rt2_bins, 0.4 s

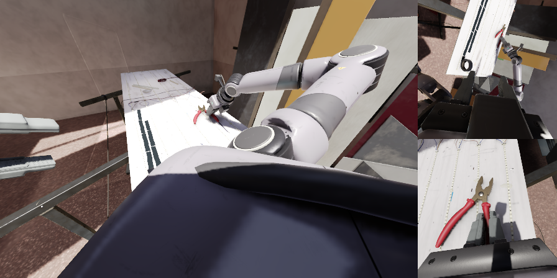R 257 -671 1012, 54 -40 -74, -61 -79 -2, 13. L 362 -161 1181, -26 -83 -50, -23 -45 86, 50. Camera 84 -82 1311, 24 -76 -60, -95 -30 0

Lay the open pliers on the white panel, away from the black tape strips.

0 128 129 129 128 128 128 146 128 128 128 128 128 128 118
